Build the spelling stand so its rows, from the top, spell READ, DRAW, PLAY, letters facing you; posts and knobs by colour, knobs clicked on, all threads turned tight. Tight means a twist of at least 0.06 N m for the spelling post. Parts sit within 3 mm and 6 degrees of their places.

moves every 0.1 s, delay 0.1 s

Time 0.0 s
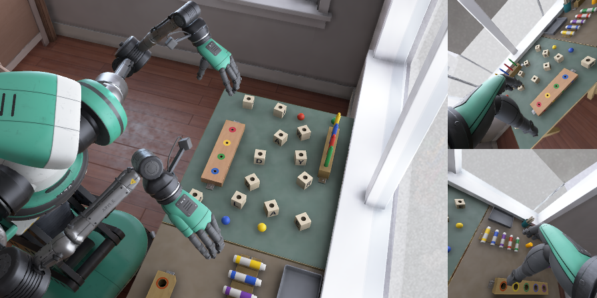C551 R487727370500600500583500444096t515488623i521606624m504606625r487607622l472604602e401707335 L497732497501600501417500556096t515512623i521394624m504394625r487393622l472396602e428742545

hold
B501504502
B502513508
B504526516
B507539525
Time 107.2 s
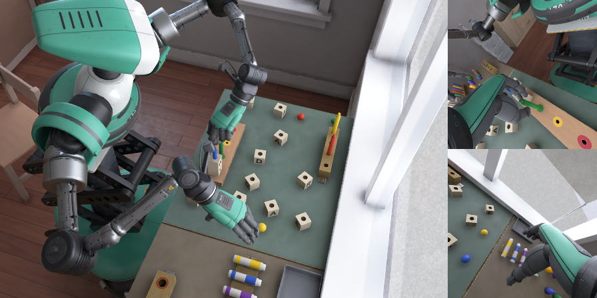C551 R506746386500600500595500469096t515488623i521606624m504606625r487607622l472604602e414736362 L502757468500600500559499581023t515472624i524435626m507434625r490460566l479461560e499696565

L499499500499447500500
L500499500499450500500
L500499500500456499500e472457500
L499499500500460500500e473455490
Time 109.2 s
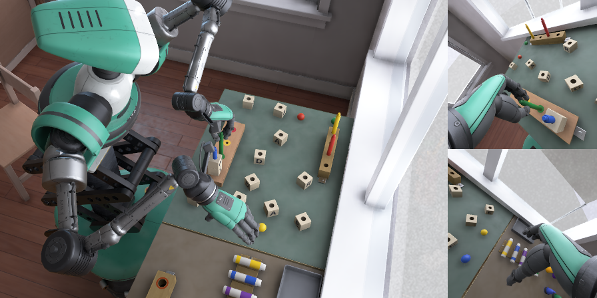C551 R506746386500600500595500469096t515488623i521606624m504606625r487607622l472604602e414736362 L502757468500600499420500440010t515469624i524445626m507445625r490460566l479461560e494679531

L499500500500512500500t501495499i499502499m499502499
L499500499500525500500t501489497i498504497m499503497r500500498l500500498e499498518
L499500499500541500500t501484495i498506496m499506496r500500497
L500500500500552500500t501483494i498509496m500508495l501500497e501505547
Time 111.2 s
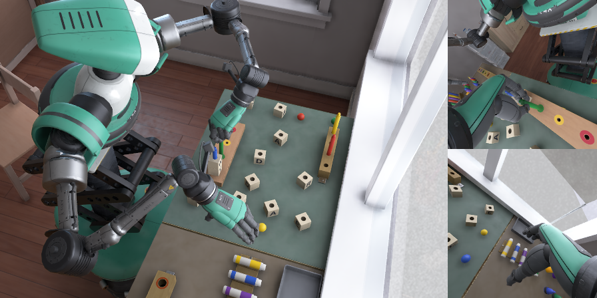C551 R506745386500600500595500469096t515488623i521606624m504606625r487607622l472604602e414736362 L502758468501600499591499542003t517465623i525447625m506446625r490457556l478458551e507716555

L499500500501561500500t497485495i497510496e509496446
L500499501501560500500
L500499501501560500500t494486495m500506497e500486452
L500499501501554500500e494470462
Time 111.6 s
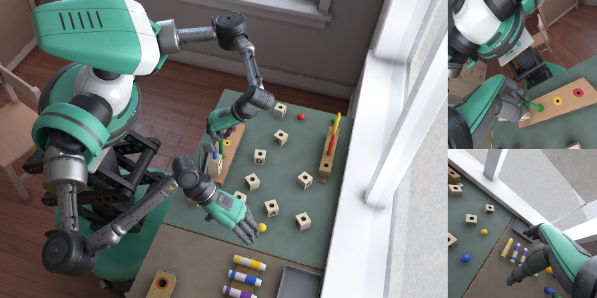C551 R506746385500600500595500469096t515488623i521606624m504606625r487607622l472604602e414736362 L502758468500600499592499460001t520463623i525446626m506449624r490457556l478458551e510714536

L499499501501544499500t492487495i496512495m500503498e490461472
L500499502501528500500e492473483
L500499502501513500500t488488495i496513494m500501499
hold
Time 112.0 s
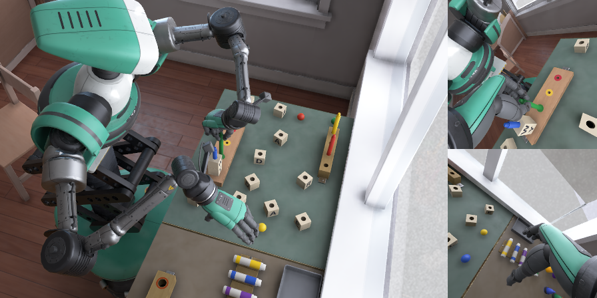C551 R506746385500600500595500469096t515488623i521606624m504606625r487607622l472604602e414736362 L501758468500600500567500426000t522463623i524445626m505452623r490457556l478458551e507704528

L500498501t487488495i497514494m501499500
hold
Lt493491497i498510496m500499500
L500498502t499497499i499503499m499500500
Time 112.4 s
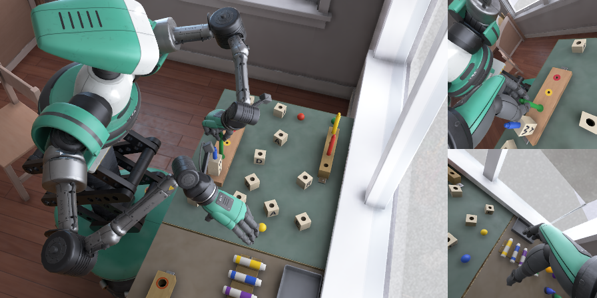C551 R506746385500600500595500469096t515488623i521606624m504606625r487607622l472604602e414736362 L502758468500600500566500425001t519464623i524444626m505451623r490457556l478458551e506703527

L500497502t502500500i499500500
Lt502501500i500499500m500499500
Lt501501500i500499500m500497500
Lt500502500i500498500m500496500
Lt499506500i500492499m500489501r500501502l500501501
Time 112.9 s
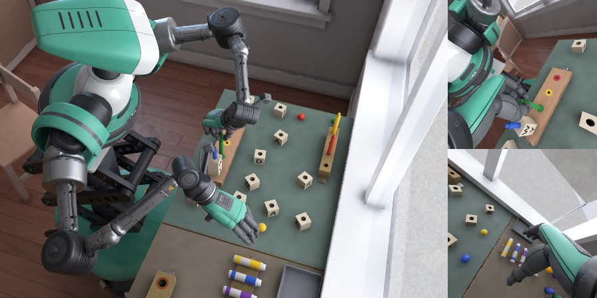C551 R506746385500600500595500469096t515488623i521606624m504606625r487607622l472604602e414736362 L501757468500600500566500425006t521466624i524442626m505449623r490457556l478458551e506703527

Lt497512500i500488499m501480501r500502504l500501504
Lt496510500i500490499m501479501r500501503l500501503
Lt496505500i500495500m502490501r500501506l501501505
Lt497500500i500499500m501499501
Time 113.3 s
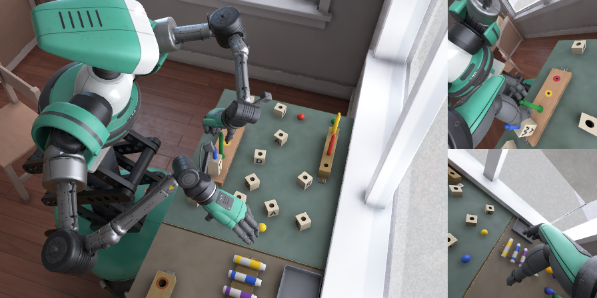C551 R506746386500600500595500469096t515488623i521606624m504606625r487607622l472604602e414736362 L502757469500600500566500425033t517476624i524431625m506428624r490459560l478460555e506703528

Ll500500503
L499500500r500500502l500500502
L499501499m500501500r500500502
hold
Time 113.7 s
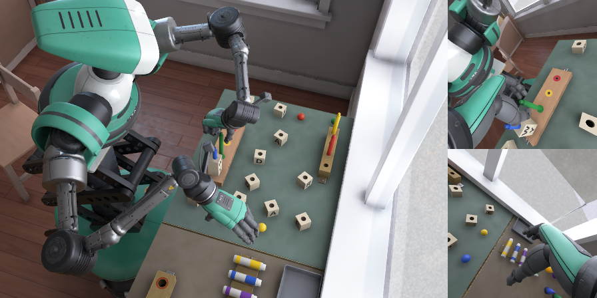C551 R506746386500600500595500469096t515488623i521606624m504606625r487607622l472604602e414736362 L501757469500600500567500425030t516476624i524431625m506431625r490459565l478460558e506703528

L499500500r500500502l501500501
hold
Ll500501501
L500495500500497500500
L501489500500491500500t499502500i500499500m500498500
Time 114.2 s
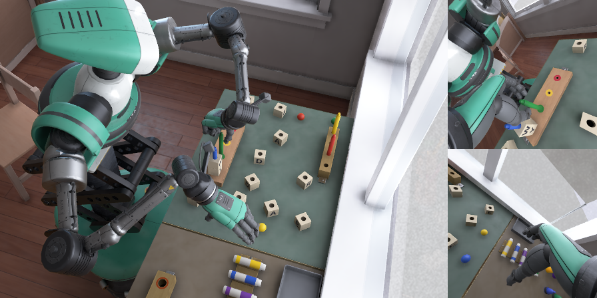C551 R506746386500600500595500469096t515488623i521606624m504606625r487607622l472604602e414736362 L501757468500600500567500426030t516476624i524431625m506431625r490459566l478461560e507703528

L506481502501478499500t499507500i500493500m500493500e498490511
L513475506502463498500t499508500i500492500m500492500l501500500e498488520
L521474509503451498500e498490530
L526480511503444499500e499495535
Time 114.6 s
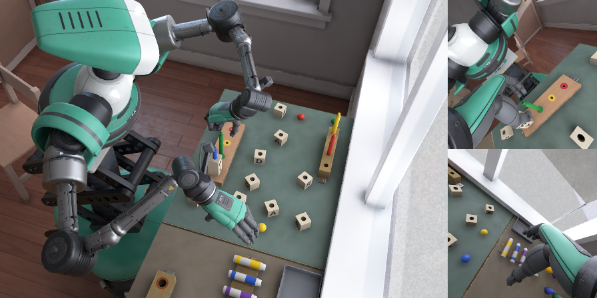C551 R506746385500600500595500469096t515488623i521606624m504606625r487607622l472604602e414736362 L506748470502600503593499464045t515483624i524423625m506423625r490459566l479461560e506699535

L528487512503442500500e497497539
Re501501500 L529492512503441500500e495497542
L527494512504441501500e494505545
L526498512504441502500e492508546
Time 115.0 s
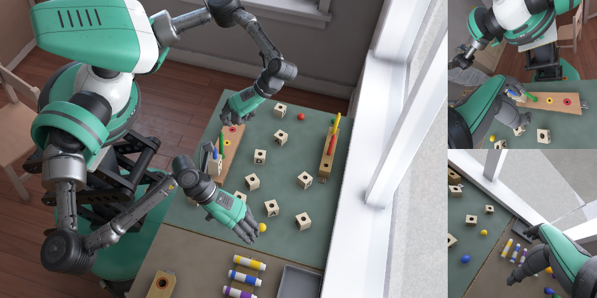C551 R506746386500600500595501469096t515488623i521606624m504606625r487607622l472604602e414736362 L517745475497600508590500544046t514484624i524423625m506423625r490459566l479461560e505699551

L526497511503442502500e487502545
L524497511502442502500e482498545
L523501512501442503500e480498542
L525501511500441503500e477495539
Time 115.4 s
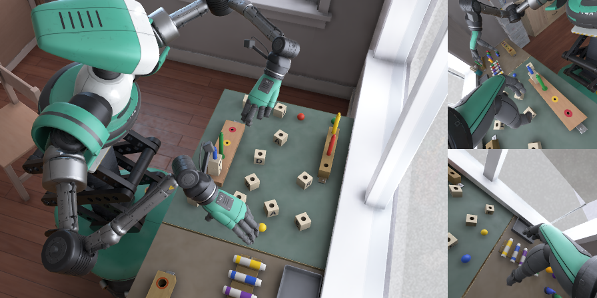C551 R506746386500600500595500469096t515488623i521606624m504606625r487607622l472604602e414736362 L527744479487599504530500595046t515484624i524423625m506423625r490459566l479461560e499699569

L524503512500441504500
L523504512499441504500e478498530
L521506511499444503500e481497523
L519508510499447502500e485496516
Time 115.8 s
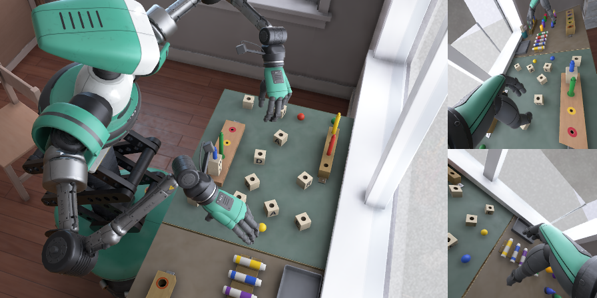C551 R506745386500600500595500469096t515488623i521606624m504606625r487607622l472604602e414736362 L537745483483598490451500587046t515484624i524423625m506423625r490459566l479461560e490698581

L517510509499450502500e492501510
L516512508498451501500e500510505
L515515508498451501500e508515498
L515520508498447501500e514511489
